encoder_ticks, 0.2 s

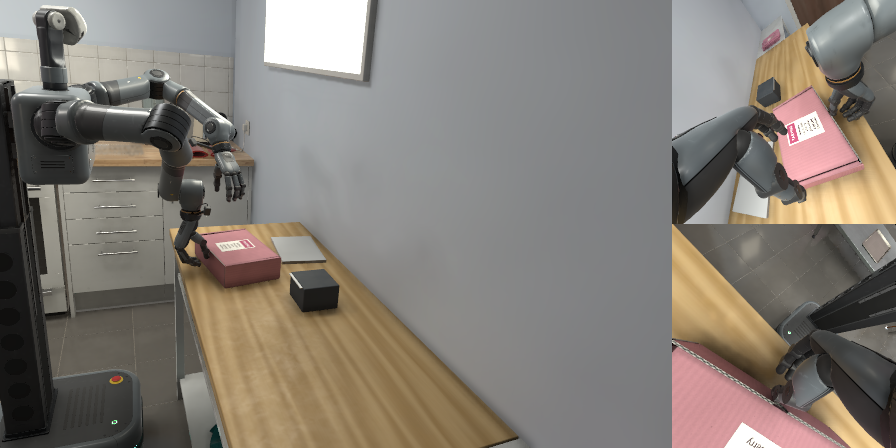R joints 86 58 -119 127 71 -51 -100, 430 -146 849, 55 9 -83, -81 -15 -56, 17, tips 17 30 124, 25 63 125, 6 63 124, -14 64 121. L joints 96 56 -104 94 -60 36 153, 526 4 1024, -4 9 -100, -36 93 9, 80, tips 16 1 124, 28 -94 125, 6 -95 125, -17 -95 121. Torso joints 714. Base. Camera 253 -1598 1478, 38 87 -32, 92 -37 9
3029,2708,698,3496,2850,1466,906,17,17,30,124,25,63,125,6,63,124,-14,64,121,3143,2680,866,3116,1369,2463,3788,80,16,1,124,28,-94,125,6,-95,125,-17,-95,121,714,0,0,2048

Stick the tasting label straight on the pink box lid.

3034,2727,693,3521,2840,1461,914,18,17,28,124,25,63,125,6,64,125,-14,64,121,3143,2680,866,3117,1368,2462,3789,80,16,1,124,28,-95,125,6,-95,125,-17,-94,121,714,0,0,2048
